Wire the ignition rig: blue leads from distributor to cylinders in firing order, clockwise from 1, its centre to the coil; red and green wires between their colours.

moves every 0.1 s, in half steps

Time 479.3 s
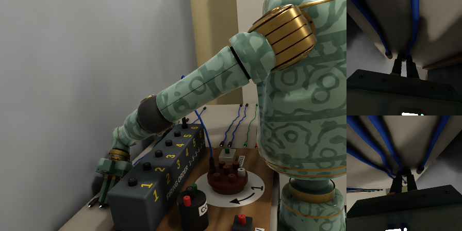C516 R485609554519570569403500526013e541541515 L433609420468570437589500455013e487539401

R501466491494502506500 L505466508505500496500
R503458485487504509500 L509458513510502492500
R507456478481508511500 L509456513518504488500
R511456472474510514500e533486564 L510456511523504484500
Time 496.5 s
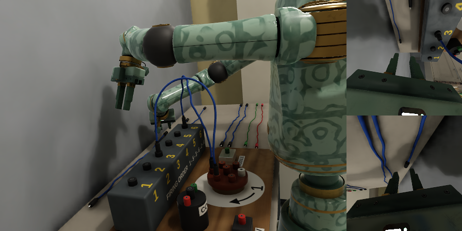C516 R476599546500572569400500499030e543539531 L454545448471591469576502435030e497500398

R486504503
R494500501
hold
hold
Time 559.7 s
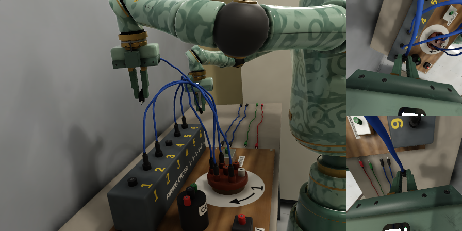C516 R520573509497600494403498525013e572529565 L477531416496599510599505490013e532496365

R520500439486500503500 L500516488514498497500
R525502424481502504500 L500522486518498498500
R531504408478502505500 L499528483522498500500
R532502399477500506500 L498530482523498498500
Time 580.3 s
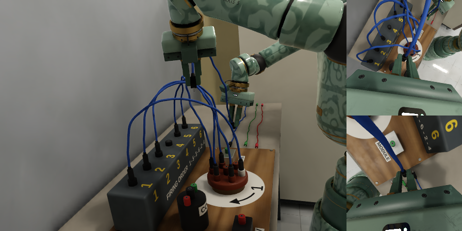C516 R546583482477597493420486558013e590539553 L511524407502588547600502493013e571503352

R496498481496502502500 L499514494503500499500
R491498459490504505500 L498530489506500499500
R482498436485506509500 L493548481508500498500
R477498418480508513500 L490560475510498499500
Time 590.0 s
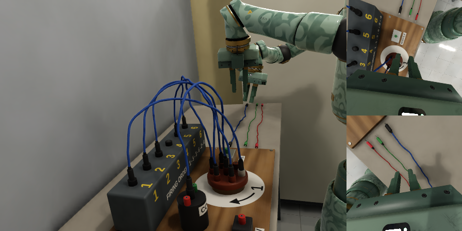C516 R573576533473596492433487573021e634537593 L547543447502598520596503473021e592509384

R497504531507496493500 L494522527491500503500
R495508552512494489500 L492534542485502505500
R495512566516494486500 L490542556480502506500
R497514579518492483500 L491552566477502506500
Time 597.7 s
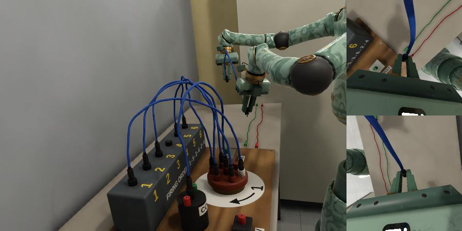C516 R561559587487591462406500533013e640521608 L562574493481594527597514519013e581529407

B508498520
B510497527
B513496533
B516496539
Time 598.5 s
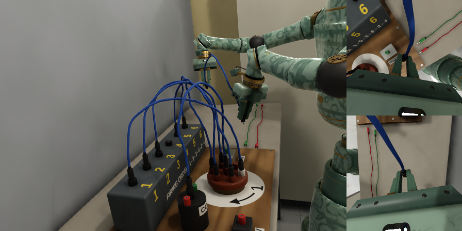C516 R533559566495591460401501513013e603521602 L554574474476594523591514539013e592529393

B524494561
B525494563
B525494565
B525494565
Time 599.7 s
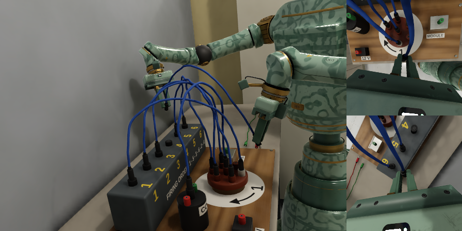C516 R486559488517591463409501459013e529521557 L552574420468594507557514581013e626529371

B510497528
B508498521
B506498514
hold
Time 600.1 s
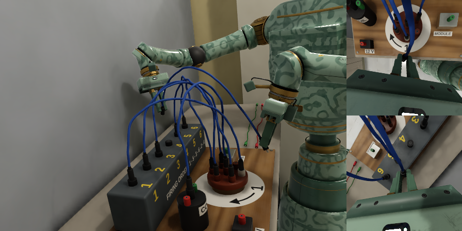C516 R484559476520591465412501453013e522521549 L554574413467594504552514585013e631529370

hold
hold
hold
hold
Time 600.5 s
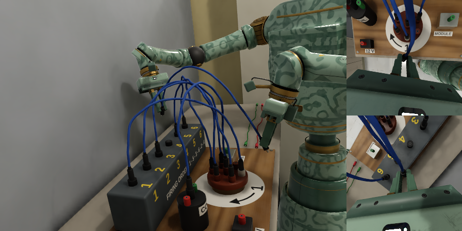C516 R484559476520591464412501453013e522521549 L554574413467594504551514585013e631529370

hold
hold
R502500489497500498500 L492504512504498505500
R502504478491500496500 L481510521508496510500
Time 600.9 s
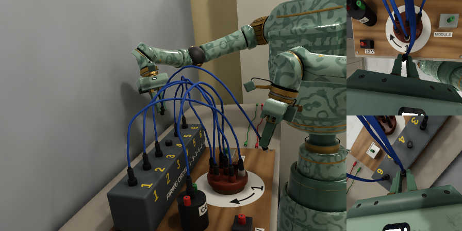C516 R484559475520591464412501453013e522521548 L554575414466594505551514585013e631530370

R505510467487500494500 L472514532513492513500
R505512458484500492500 L467518540515490517500
R508512451482500491500 L463520543519488522500
R507512445479500491500 L463518543520488525500
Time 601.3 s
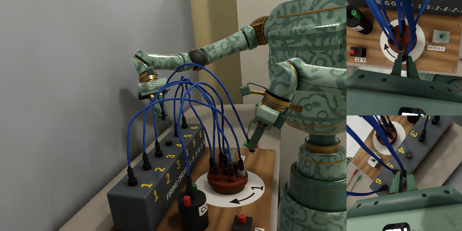C516 R485562468525586455412501452013e523524543 L547578421456589511544511589013e630537374

R508512443478500490500 L465514539520488525500
R509512446479500489500 L469512533521488523500
R509512453482500491500 L477508525518490521500
R508508462487500494500 L482504517514492519500
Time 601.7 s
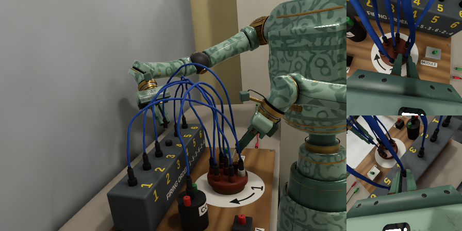C516 R487565455533574442412501452013e525527534 L539582429439577520534503594013e632545378

R506504473491500496500 L489502510510494514500
R505502482492500497500 L494500506507496507500
hold
R501500498
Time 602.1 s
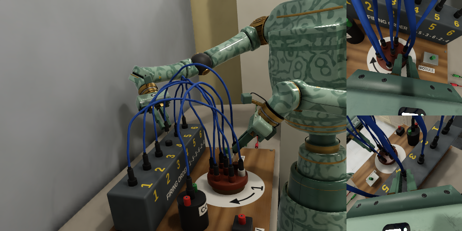C516 R488566450535570438412500452013e526527530 L537582431434572522531500595013e634548379

R500498500
L502500501
hold
hold
R502506501 L501506503
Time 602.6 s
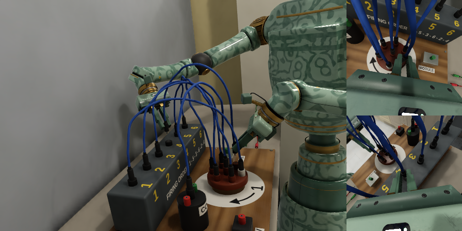C516 R488566450534570438412500452013e526527530 L537583431434572522531500595013e634548379

R502514501502500501500 L501514503
R502518501 L502518501
R502520501 L502518501
R500518500 L500516500
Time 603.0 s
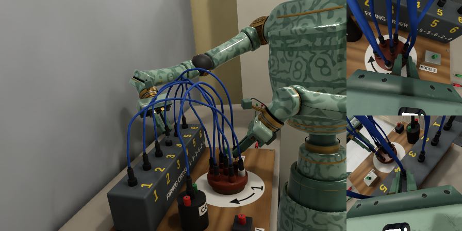C516 R488570450534571438412500452013e527529529 L537587431434572522531500595013e635550380

R500514500 L500512500
R500510500 L502510501
R502510501 L502510501
R502512501 L500514500
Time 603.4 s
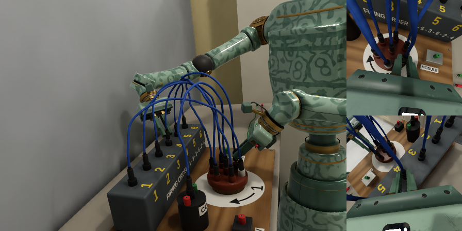C516 R488573450534571438412500452013e527529528 L537589431434572522531500595013e635551381

R499516502 L500516500
R499522502 L501522498498500499500
R500528500 L500530500
R500534500 L500538500
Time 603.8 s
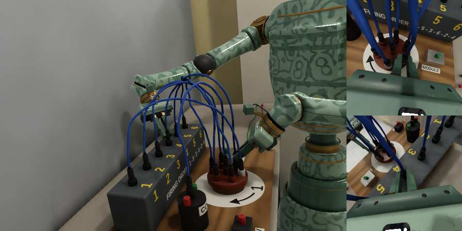C516 R488574450534570437412499452013e528529527 L538590431432570521531501595013e636552382

R500540500 L502538501
R500540500 L499536502
hold
hold
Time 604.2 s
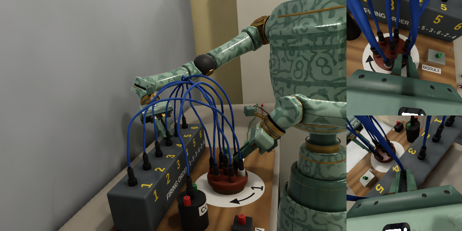C516 R488575450534569436412499452013e528529526 L538591431431569521531501595013e637553382

R500522500 L499522502
R500512500 L499512502
R500504500 L499504502
R500498500 L501498503
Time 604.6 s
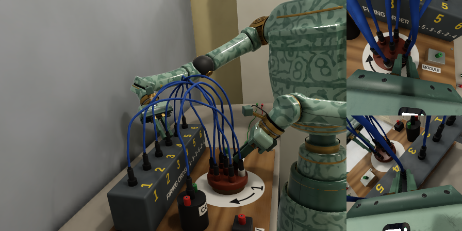C516 R488575450535570438412500452013e528530527 L537591431433571521531501595013e636552382

R500496500 L502496501
hold
hold
R500498500500500500510 L502498501500500500510
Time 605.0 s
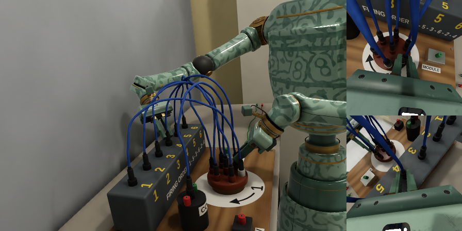C516 R488575450535571438412501452014e528530527 L537591431434572521531500595013e635552382

R499498502500500500508 L502498501500500500508
R497494508 L507492500
R495486516 L516484498
R492474523 L529470492
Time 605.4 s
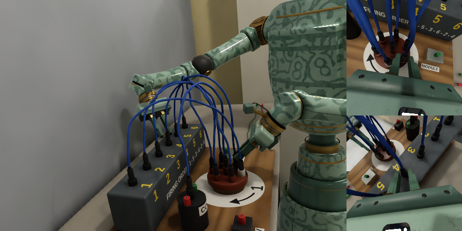C516 R487573452535571438412501452021e527529528 L539589431434572521531500595021e636551381

R488464530502500501500 L535464489
R482460536507500504500 L535460487494502494500
R481460540515500507500 L532458487490506486500
R485468542522500510500 L526466489484510480500
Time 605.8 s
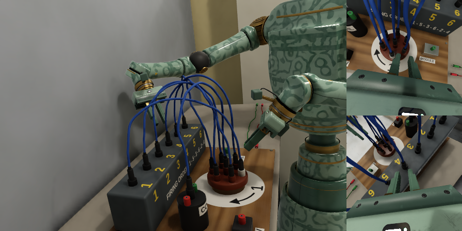C516 R483564460531577444412501452021e525526534 L547580428439577519534503594021e639545376

R487478542527500513500 L522478488480512475500
R487488539529500514500e491472518 L518486488479514474500
R489492536529500514500e492474512 L514490490477514473500
R490494534528500516500 L511494490477512473500
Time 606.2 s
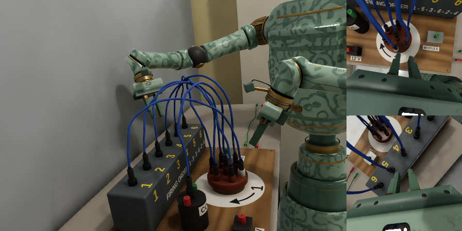C516 R480562468523589460412501452021e523520537 L550577426454588512543510590021e631538374

R492496531528500516500 L511496490477512473500
R494498527527502513500 L510496492480512475500
R496498521524502511500 L509496494482510479500
R497498515518500509500 L507498497486506484500
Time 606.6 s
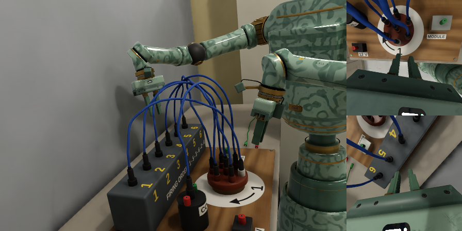C516 R478561474512597480412501453021e522517538 L552576424473596500553515583021e621532375

R498498511513498506500 L504500498492504490500
L503500499496502495500
R500498500502500501500
hold
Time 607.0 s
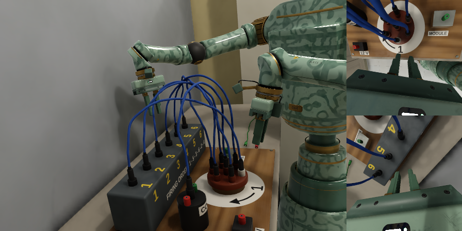C516 R478561475510598484412501453021e522516537 L553576423476597498555515582021e618530375

hold
hold
B497501494
B492502485
B486502474
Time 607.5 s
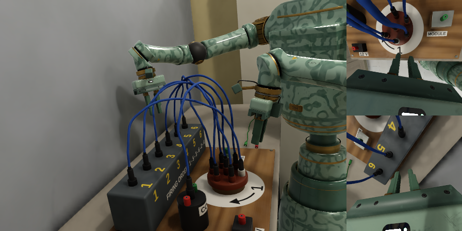C516 R478561478510598484411502455021e524516539 L552577425476597499556515581021e617530376

L503496502 B480503463
B475505453
R503498502 B470507445
B467508438
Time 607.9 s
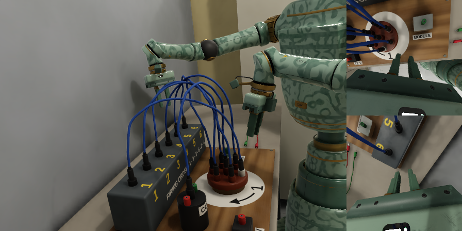C516 R487561503508598482405502468021e541516558 L553576441476597502567515573021e611530383

B464509432
B461509427
B459509424
B459510423
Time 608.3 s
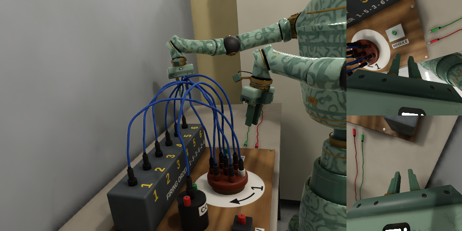C516 R509561540503598481401501489021e573516581 L559576464477597507581515556021e602530395

B459510423
B460510424
B461510427
B463509432
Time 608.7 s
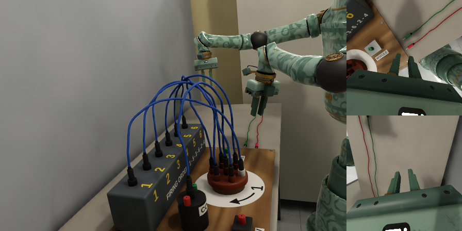C516 R539561572499598481401501512021e611516597 L570576487479597512592515536021e597530409

B467507438
B471506445
B476505454
B481504464
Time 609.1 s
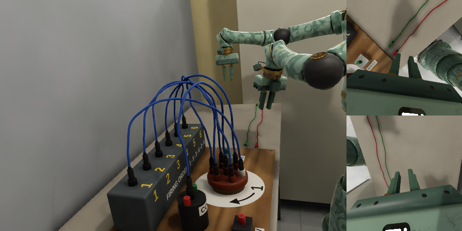C516 R566561591496598481404501529021e641516603 L582576501482597516597515520021e595530421

B486503474
B491502484
hold
hold
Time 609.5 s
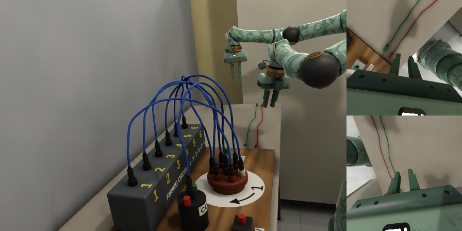C516 R575561595494598482406501534021e650516604 L586576505482597517598515514021e594530424

hold
hold
hold
R508508505506500499506 L494508501494502501506
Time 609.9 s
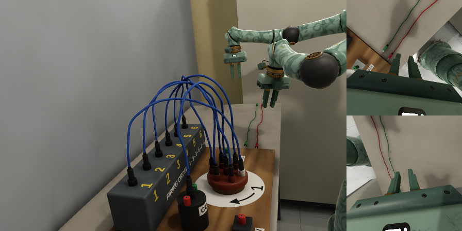C516 R574561595495598482406501534021e650516604 L586576505483597517598515514021e594530424

R513522513512500496500 L483518504488504500500
R519534522516500494500 L477526506481506500500
R525540528520500491500 L472532506477508499500
R532546532525500490500 L467536507472510499500
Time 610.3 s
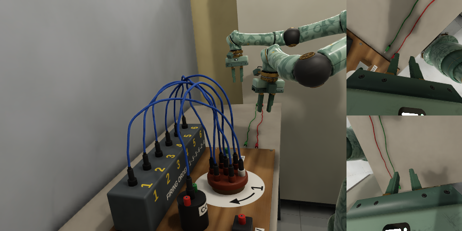C516 R578568600499600493406501534027e652519605 L581582506484599504598516508027e593530432

R535550534531500489500 L465540506468512498500
R535550534531500489500 L465538506467512500500
R536548533529500488500 L468534505468512501500
R537546531529500488500 L472530503468510501500
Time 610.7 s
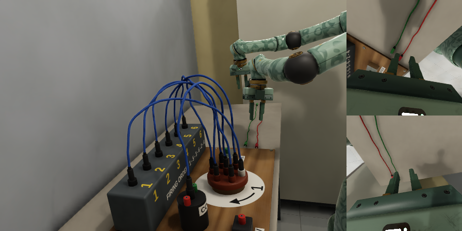C516 R586579607507598516406501534027e655523607 L573590507485597482599515495027e592531446

R537544531531500489500 L473528502467510500500
R535540530531500489500 L475524503467512500500
R536540528531500489500 L477520502468512501500
R538538527531500489500 L479518499468512501500
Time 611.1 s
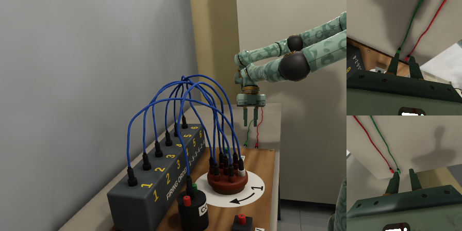C516 R593588614515591539406501535027e657528607 L567596508483590459598511484027e595531462

R539534525529500488500 L482514498468512498500
R538532522528500490500 L486510500469512499500
R536530521527500491500 L488506500471512500500
R533524519524500492500 L494504498474510500500
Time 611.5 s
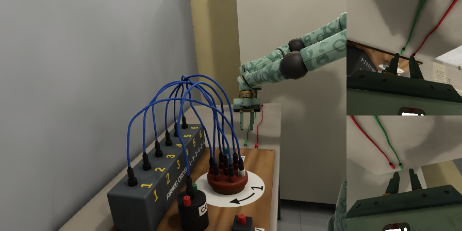C516 R602596620521579557406500535027e658532606 L564599508480578441596504473027e601533477

R526518512519500493500 L497502498478508500500
R519514507513500494500 L499500497486506500500
R513508506509500497500 L499498497493504500500
R506502502 L498498499497502501500
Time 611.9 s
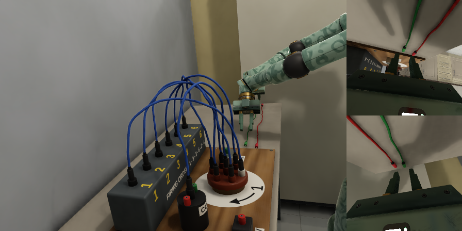C516 R606599622524572565406500535027e659535605 L563599507478571433595500469027e606534484

hold
hold
hold
R506504513500500500495 L495506485500500500496
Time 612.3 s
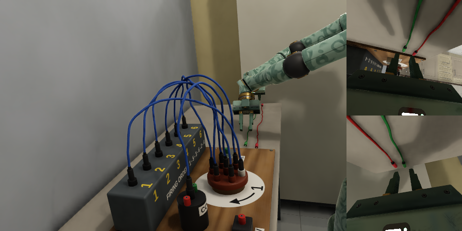C516 R606599622524571566406500534024e659535605 L563599507478570433595500468027e607534484

R510512528 L491514470500502500500
R515522536 L487524461
R515530536 L487532461500502500500
R510534528 L491534470
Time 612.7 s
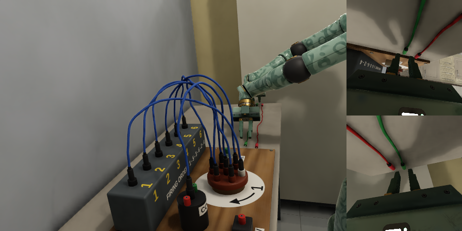C516 R609605630525571566406500535022e661537607 L560605499477570433594500467023e604537477

R506532516 L495530482500502500500
R503524507500500500500 L498524492
R502516501 L501518498
R501508498 L500508500
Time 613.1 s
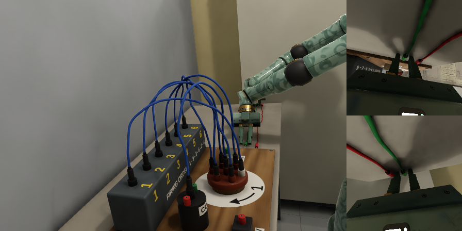C516 R609610631525571566406500535022e661539605 L560609497476570433594500467023e605540478

hold
hold
R500502500500500500478 L500502500500500500477
R500500500
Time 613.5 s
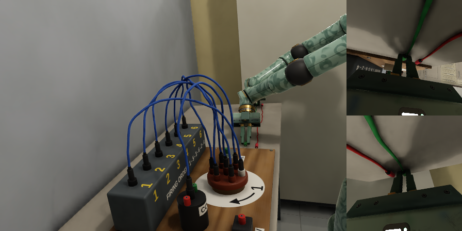C516 R609610631525570567406500535011e661539605 L560609497476570433594500467012e606540478

hold
L500500500
R501492498 L502492501
R500480496 L502482504502500501500
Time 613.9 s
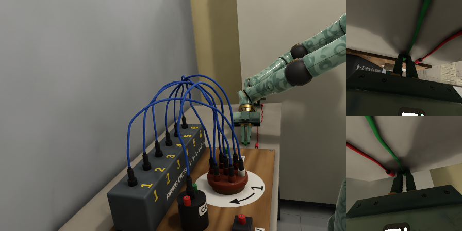C516 R609609631525571566406500535010e661539605 L560608498476570433594500466010e605540478

R497468491496502502500 L501470506505496503500
R492462478491504506500 L501464506510492507500
R488462466489506510500e500474514 L498468503515486510500
R484466454485506512500 L493476500518480512500
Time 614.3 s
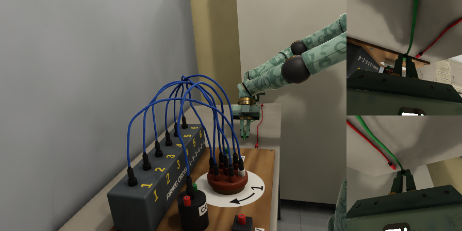C516 R607601625522576561407497537010e662535609 L559602499476574437596509474010e601536472

R480470446484508514500 L489482498523478512500
R477472440483508515500 L487484494523478512500
R475474436481508514500 L485482490522478514500
R477476435481508514500 L485482486524480515500
